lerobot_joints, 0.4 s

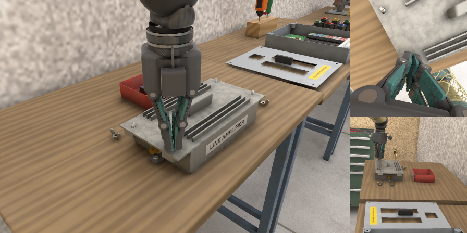R joints 133 31 58 109 -58 -73 117, 662 -63 90, 0 0 -100, -80 -60 0, 3. Torso joints 453. Camera 466 253 352, 44 -73 -52, -86 -51 -1
{"j1.pos": 132.6, "j2.pos": 31.1, "j3.pos": 57.9, "j4.pos": 109.3, "j5.pos": -57.7, "j6.pos": -73.5, "j7.pos": 116.5, "grip.pos": 3, "t1.pos": 453.0}

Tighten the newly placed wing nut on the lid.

{"j1.pos": 130.5, "j2.pos": 32.3, "j3.pos": 60.6, "j4.pos": 109.4, "j5.pos": -59.4, "j6.pos": -75.4, "j7.pos": 104.0, "grip.pos": 34, "t1.pos": 453.5}
